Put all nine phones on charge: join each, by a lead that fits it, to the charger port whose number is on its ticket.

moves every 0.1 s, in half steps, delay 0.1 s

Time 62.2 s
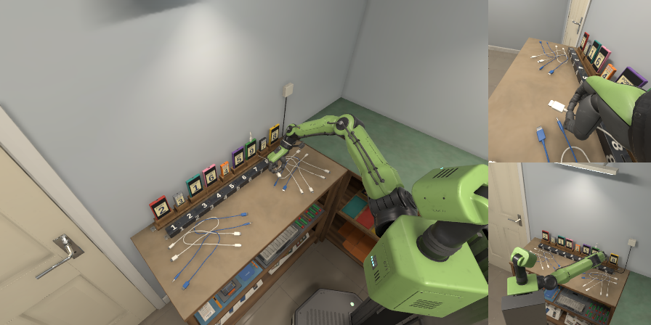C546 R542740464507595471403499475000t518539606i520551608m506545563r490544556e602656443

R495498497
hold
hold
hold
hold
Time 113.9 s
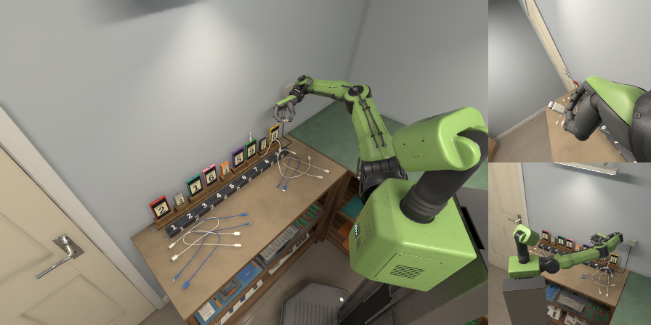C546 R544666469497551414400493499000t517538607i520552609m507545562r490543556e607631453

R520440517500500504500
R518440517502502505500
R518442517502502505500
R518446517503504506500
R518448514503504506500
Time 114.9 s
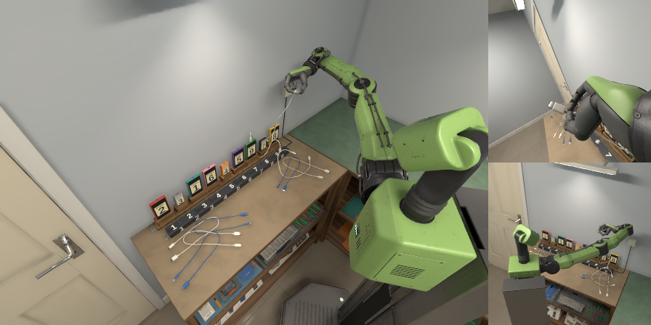C546 R553637479486555418402483505000t517538607i519552609m507545562r490543556e607623452

R516444513507510508500
R511458508505508507500
R505480503
R500496500
hold
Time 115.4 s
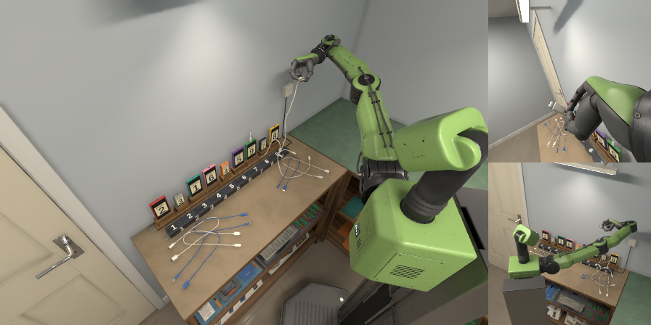C546 R556626482478558421403476510000t517538607i519552609m507545562r490543556e608619451

hold
hold
hold
hold
hold
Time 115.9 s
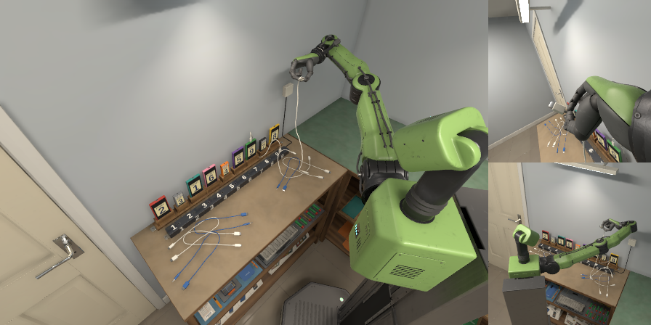C546 R556626482478558421403476510000t517538607i519552609m507545562r490543556e608619451

hold
hold
hold
hold
R504472505505504503500
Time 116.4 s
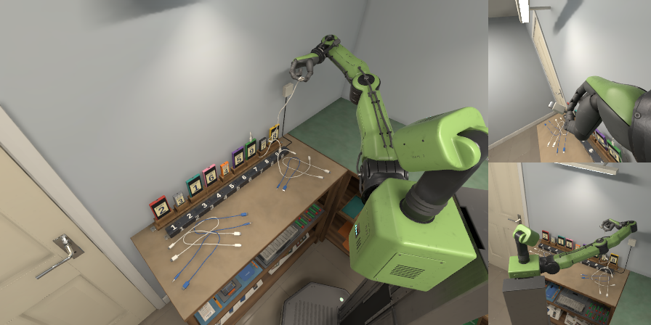C546 R556626482478557421403476510000t517538607i519552609m507545562r490543556e608619451

R510442512511510508500
R519408515518518514500
R527390514520522517500
R523376508522522518500
R516376499521522516500t502512493i502488492
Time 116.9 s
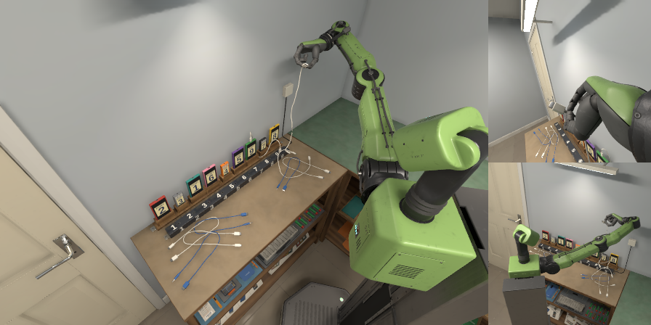C546 R558611485464563431407467518000t517538607i519552609m507545562r490543556e609612449

R506398492519516510500i502489492
R498430490513510505500
R495466493507504504500i502488492
R498488499i502489492
R499500502500500500500
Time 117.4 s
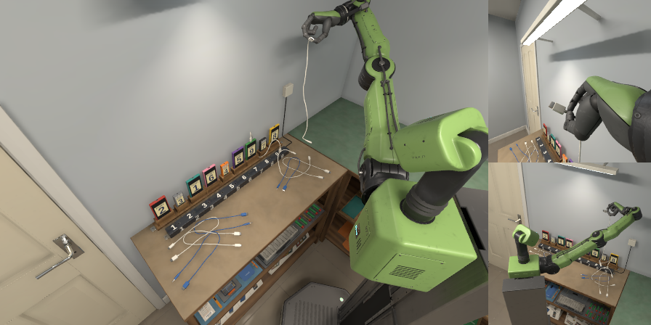C546 R560589484451568446413456524000t517538607i519552609m507545562r490543556e609601444

hold
R499500497
hold
hold
hold
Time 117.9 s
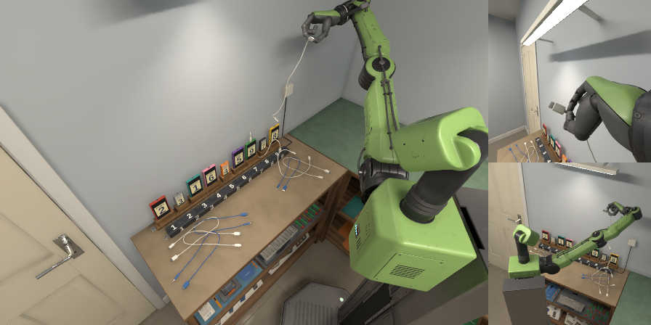C546 R560589485451568446413456524000t517538607i520552609m507545562r490543556e609601444

hold
hold
hold
hold
hold
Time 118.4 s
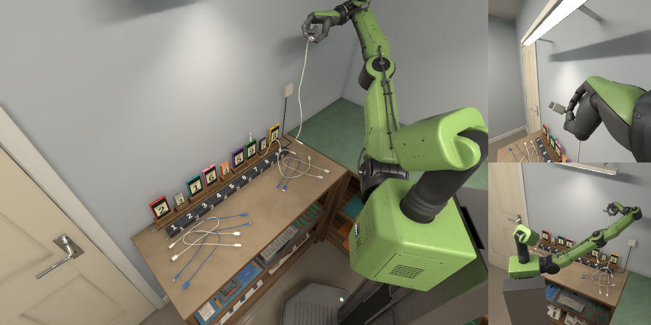C546 R560589485451568446413456524000t517538607i520552609m507545562r490543556e609601444

hold
hold
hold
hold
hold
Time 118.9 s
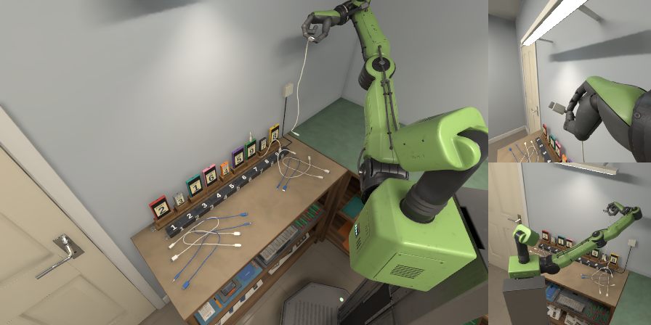C546 R560589485451568446413456524000t517538607i520552609m507545562r490543556e609601444

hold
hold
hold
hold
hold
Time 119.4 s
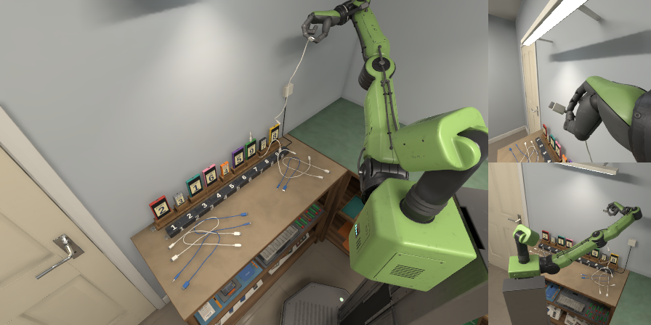C546 R560589485451568446413456524000t517538607i520552609m507545562r490543556e609601444

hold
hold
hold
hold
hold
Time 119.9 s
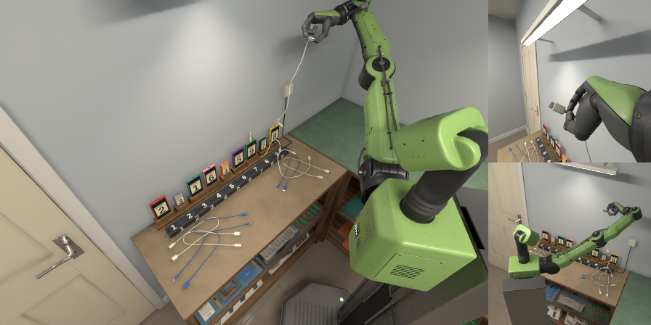C546 R560589485451568446413456524000t517538607i520552609m507545562r490543556e609601444

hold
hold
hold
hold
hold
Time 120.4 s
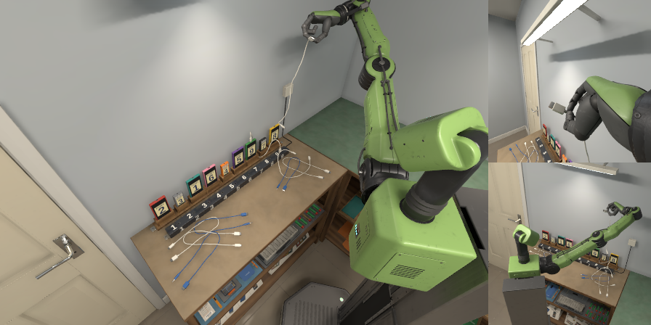C546 R560589485451568446413456524000t517538607i520552609m507545562r490543556e609601444

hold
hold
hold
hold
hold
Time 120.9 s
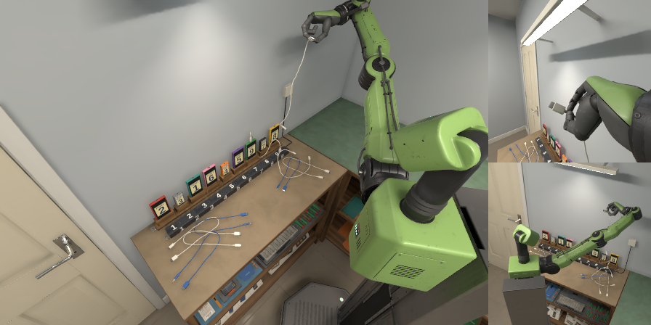C546 R560589485451568446413456524000t517538607i520552609m507545562r490543556e609601444

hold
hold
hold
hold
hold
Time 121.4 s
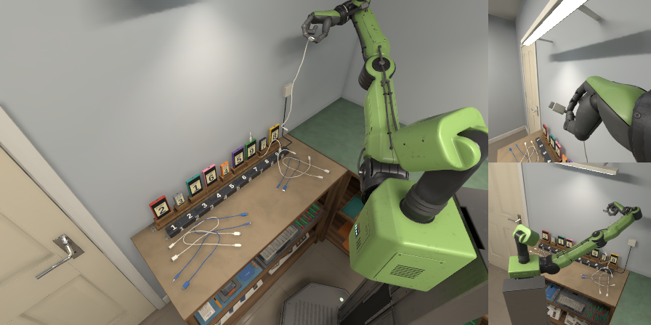C546 R560589485451568446413456524000t517538607i520552609m507545562r490543556e609601444

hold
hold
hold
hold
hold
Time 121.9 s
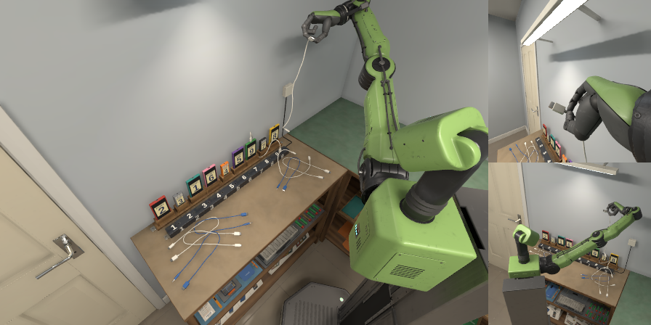C546 R560589485451568446413456524000t517538607i520552609m507545562r490543556e609601444

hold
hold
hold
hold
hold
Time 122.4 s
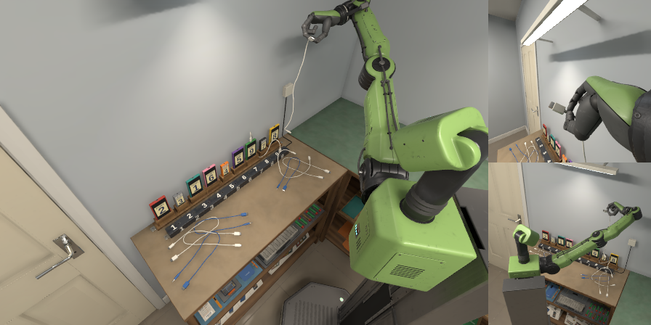C546 R560589485451568446413456524000t517538607i520552609m507545562r490543556e609601444

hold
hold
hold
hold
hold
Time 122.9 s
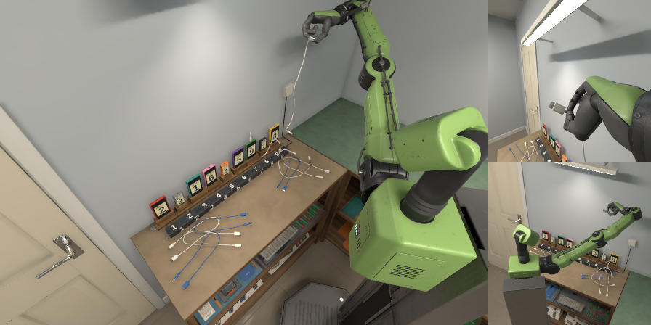C546 R560589485451568446413456524000t517538607i520552609m507545562r490543556e609601444

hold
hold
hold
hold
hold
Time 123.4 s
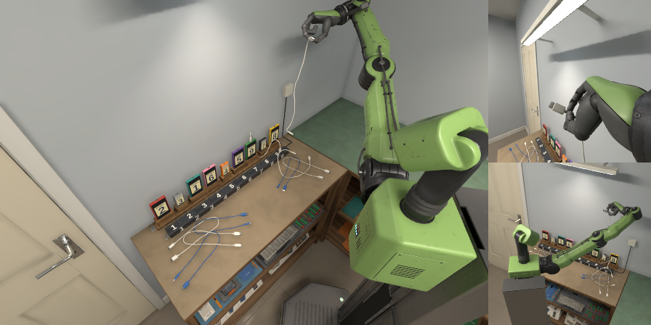C546 R560589485451568446413456524000t517538607i520552609m507545562r490543556e609601444

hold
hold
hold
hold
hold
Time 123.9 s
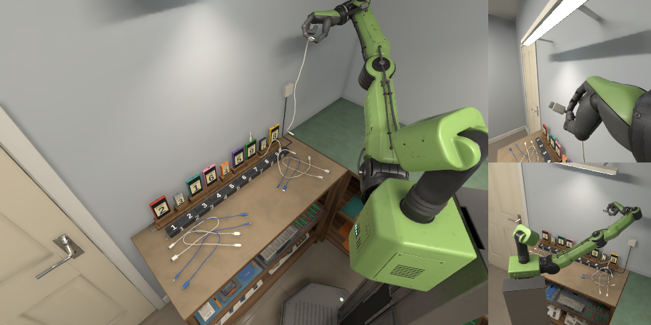C546 R560589485451568446413456524000t517538607i520552609m507545562r490543556e609601444

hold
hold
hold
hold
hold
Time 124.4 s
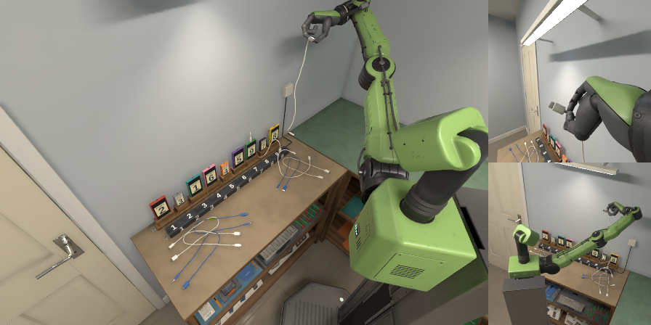C546 R560589485451568446413456524000t517538607i520552609m507545562r490543556e609601444

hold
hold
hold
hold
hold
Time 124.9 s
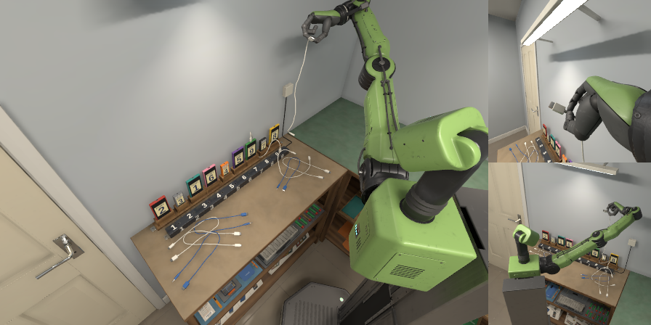C546 R560589485451568446413456524000t517538607i520552609m507545562r490543556e609601444

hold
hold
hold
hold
R493506487509490500500
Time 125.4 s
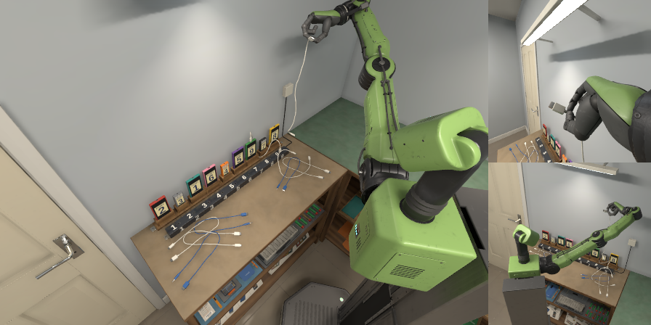C546 R560589485451568446413456524000t517538607i520552609m507545562r490543556e609601444

R484512474519478499500
R477520458530464498500
R472526449539456498500
R472528447542450502500
R472528449540450505500
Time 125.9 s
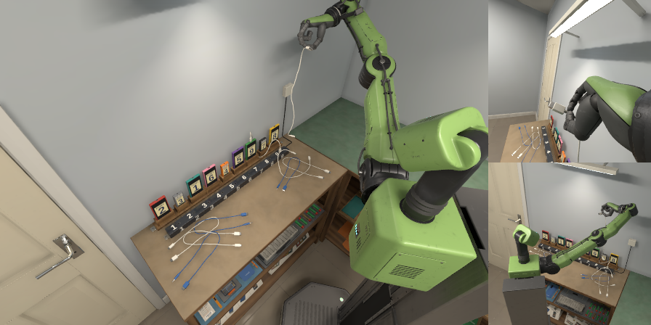C546 R555594476465581453411456489000t517538607i520552609m507545562r490543556e609599443

R475528453539450512500t502513492i502487491
R477530458537450515500t502511493i502489492
R476530460536450517500t502512493i502488492
R473532461535450519500i502489492
R473532461534448520500i502488492
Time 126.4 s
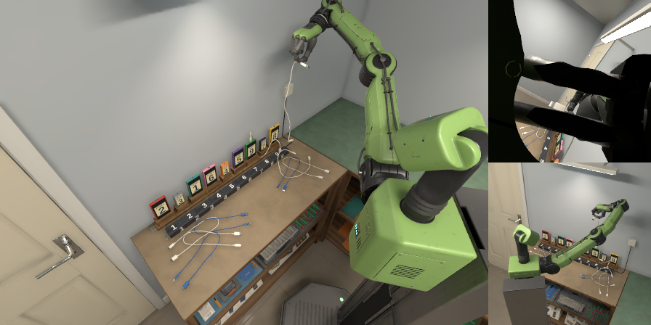C546 R548603465473592471436460434000t517538607i519552609m507545562r490543556e607596441

R472534463532448521500t503515491i503486490
R471534464528448524500t503517490i503484488
R471536464527448526500t503519488i503483486
R470536466527448526500t504520486i505481484
R469536468524448526500t504522484i505479482
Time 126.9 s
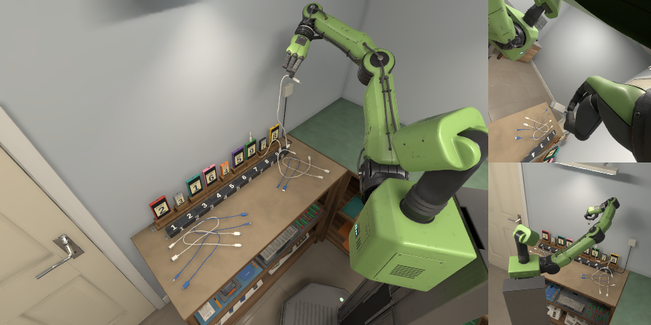C546 R542611457466592480477471407000t517538607i519552609m507545562r490543556e605594441

R467536469522448527500
R467536469520448526500
R466536471517448527500
R466538471515450528500
R464538470515450528500
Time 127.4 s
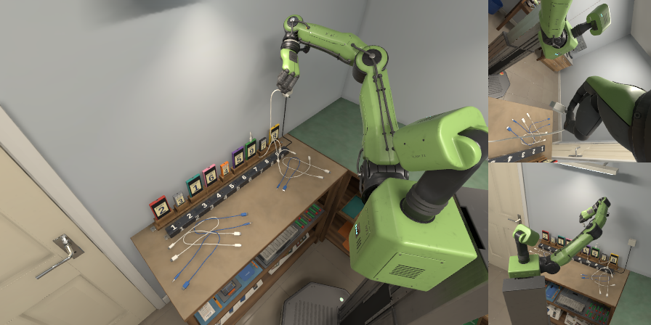C546 R532621449453585476531491405000t517538607i519552609m507545562r490543556e598590439

R464538470515450528500t503519488i504482486
R464536470512452529500t502514491i503486490m500501499r500501499
R466536471510454528500t502511493i502489492
R473530474508462523500
R483520482505474516500i502489492m500499501r500499500
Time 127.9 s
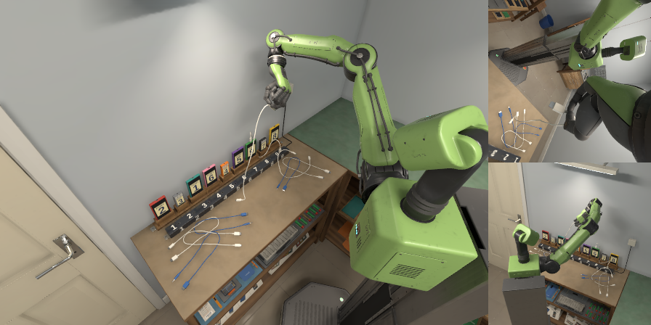C546 R523629441446576464564509424000t517538607i520552609m507546561r490544555e590588437

R491510491502486510500
hold
hold
hold
hold
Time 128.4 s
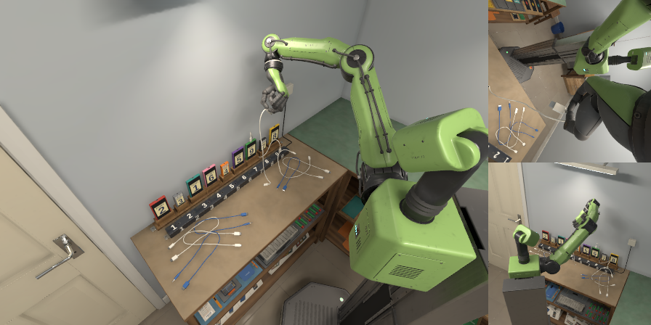C546 R522631440445574460570514430000t517538607i519552609m507545562r490543555e587589435

hold
hold
hold
hold
hold
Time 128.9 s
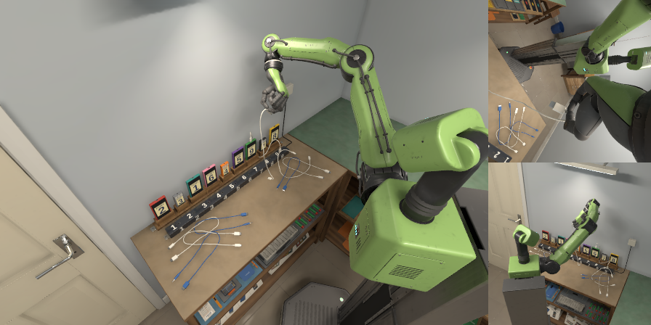C546 R522631440445574460570514430000t517538607i519552609m507545562r490543555e587589435

hold
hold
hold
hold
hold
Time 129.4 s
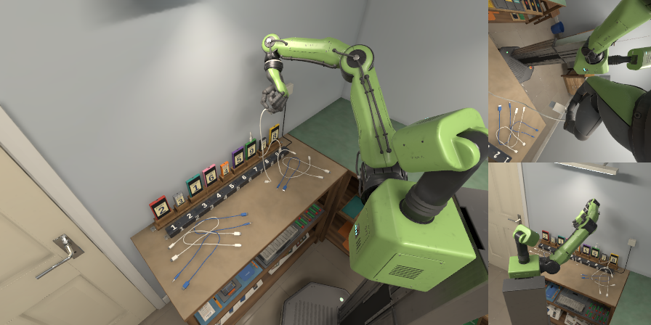C546 R521631440445574460570514430000t517538607i519552609m507545562r490543555e587589435

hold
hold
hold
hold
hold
